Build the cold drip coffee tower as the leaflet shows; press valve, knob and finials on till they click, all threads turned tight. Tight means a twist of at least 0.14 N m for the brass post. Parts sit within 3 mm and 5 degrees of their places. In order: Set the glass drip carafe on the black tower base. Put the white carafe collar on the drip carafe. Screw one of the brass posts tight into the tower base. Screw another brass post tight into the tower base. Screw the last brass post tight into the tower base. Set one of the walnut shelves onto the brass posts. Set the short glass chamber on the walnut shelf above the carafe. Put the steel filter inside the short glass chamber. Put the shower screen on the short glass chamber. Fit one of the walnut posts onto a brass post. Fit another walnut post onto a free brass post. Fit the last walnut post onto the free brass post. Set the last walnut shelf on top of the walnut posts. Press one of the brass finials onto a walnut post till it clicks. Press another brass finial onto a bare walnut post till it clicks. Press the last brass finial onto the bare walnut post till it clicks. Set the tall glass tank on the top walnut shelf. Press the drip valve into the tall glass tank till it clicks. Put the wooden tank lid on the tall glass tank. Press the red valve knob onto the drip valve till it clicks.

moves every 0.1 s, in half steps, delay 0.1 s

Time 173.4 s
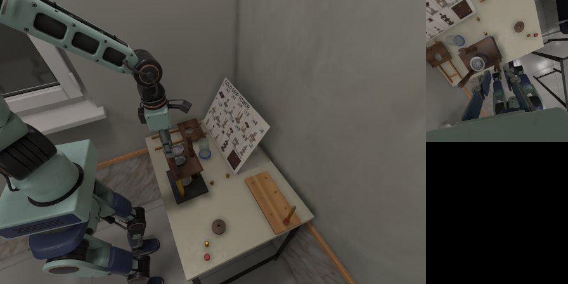C548 R460628363500600500524500403036e398504331

hold
hold
hold
B499500500
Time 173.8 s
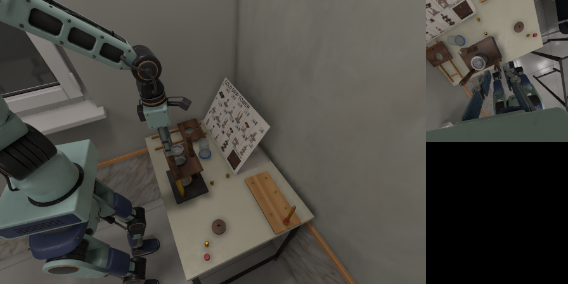C548 R460627363499600500524500403036e398504331

B491500500
B478501500
B469502500
B471501500
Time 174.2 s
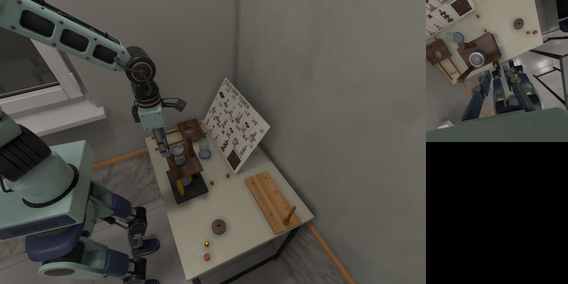C548 R454628362499600500524500403036e394504330

B483500500
hold
hold
hold
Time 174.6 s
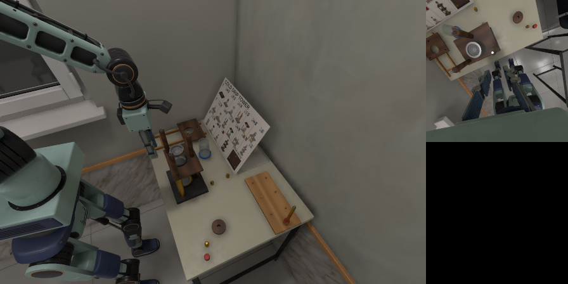C548 R448628360499600500524500403036e386504328

hold
hold
hold
R513492506500504500540
